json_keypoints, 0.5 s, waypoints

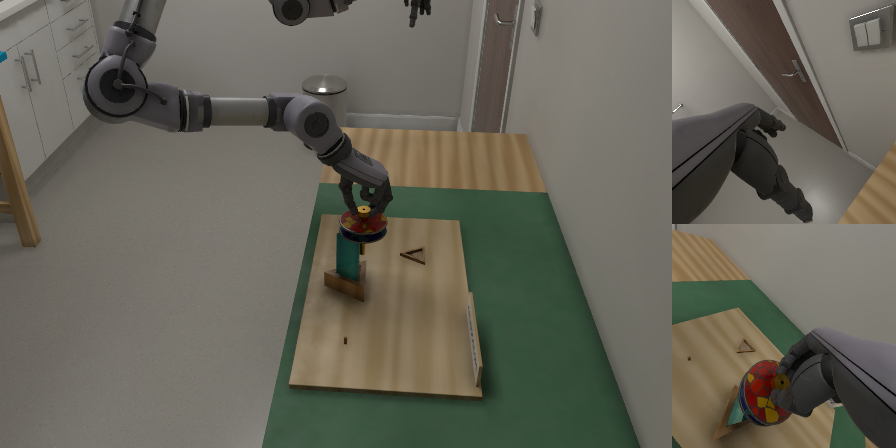R 328 -391 202, -1 1 -100, 100 9 -1, 18, tips 15 30 124, 22 63 125, 5 63 125, -12 43 56, -28 40 51. L 584 422 336, 7 2 -100, -48 -87 -5, 96, tips 15 12 123, 26 -105 124, 5 -106 125, -16 -106 122, -40 -102 103. Base. Camera 177 -1472 862, 8 84 -54, 100 -9 0
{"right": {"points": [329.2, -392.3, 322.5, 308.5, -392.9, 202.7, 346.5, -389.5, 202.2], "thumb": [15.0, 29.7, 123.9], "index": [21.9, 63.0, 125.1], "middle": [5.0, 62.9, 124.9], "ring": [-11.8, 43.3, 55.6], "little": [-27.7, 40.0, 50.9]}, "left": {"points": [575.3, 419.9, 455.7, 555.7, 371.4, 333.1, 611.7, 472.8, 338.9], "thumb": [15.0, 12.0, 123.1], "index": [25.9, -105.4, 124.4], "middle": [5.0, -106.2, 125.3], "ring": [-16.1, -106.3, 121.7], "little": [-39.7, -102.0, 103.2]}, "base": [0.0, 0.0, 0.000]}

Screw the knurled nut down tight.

{"right": {"points": [329.1, -392.1, 322.4, 322.4, -382.6, 202.4, 334.9, -401.7, 202.4], "thumb": [16.5, 41.6, 120.8], "index": [21.3, 56.2, 122.9], "middle": [5.0, 56.9, 122.8], "ring": [-11.6, 42.7, 55.8], "little": [-27.4, 39.8, 50.8]}, "left": {"points": [575.6, 420.0, 455.9, 555.9, 371.6, 333.3, 611.9, 472.9, 339.1]}, "base": [0.0, -0.5, 0.000]}
